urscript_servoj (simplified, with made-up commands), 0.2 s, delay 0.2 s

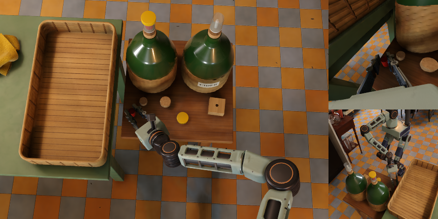R joints 13 96 65 103 13 -38 84, 538 461 56, 51 67 -54, 80 -60 1, 24. Torso joints 271. Camera 169 233 1432, 28 8 -96, 27 -96 0
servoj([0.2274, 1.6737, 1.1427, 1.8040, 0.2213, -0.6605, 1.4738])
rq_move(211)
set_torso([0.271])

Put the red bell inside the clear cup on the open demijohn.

servoj([0.2443, 1.5652, 1.1742, 1.8599, 0.3263, -0.6670, 1.4683])
rq_move(222)
